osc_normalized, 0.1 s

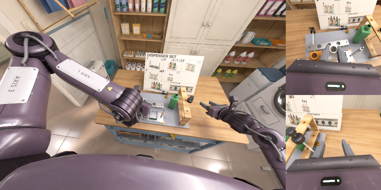R 499 -340 1013, 82 19 -55, 22 -98 0, 50. L 425 40 1073, 74 -20 -64, -26 -97 0, 22. Base. Camera 129 9 1512, 61 8 -79, 13 -99 0

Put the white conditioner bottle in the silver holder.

[0.000, 0.000, 0.000, 0.000, 0.000, 0.000, 0.09, -0.003, 0.000, -0.022, 0.000, 0.000, 0.000, 1.00, 0.000, 0.000, 0.000]
